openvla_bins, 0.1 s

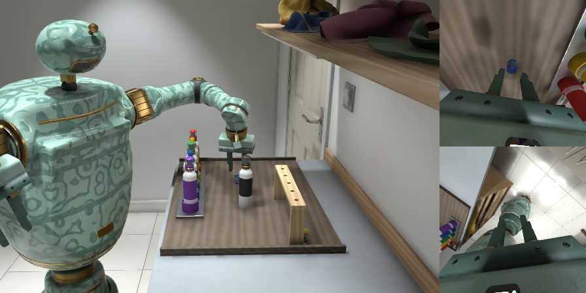R -351 144 687, 18 85 50, -63 49 -61, 32. L 59 72 1355, 4 86 51, -97 -8 22, 34. Base. Camera 570, 0 -95 -32

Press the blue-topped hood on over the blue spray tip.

128 128 128 128 128 128 73 128 128 129 128 128 128 78 128 128 128
